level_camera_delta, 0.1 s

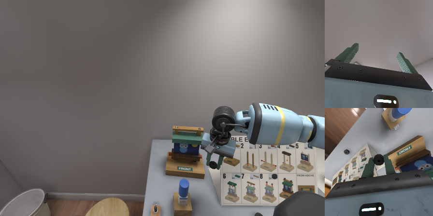R 204 450 380, 0 100 -3, -89 1 46, 28. L -482 -121 289, -4 4 100, -75 66 -5, 110. Base. Camera 655, 0 46 89, 100 0 0

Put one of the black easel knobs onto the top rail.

R486458546501469501472 L500499500
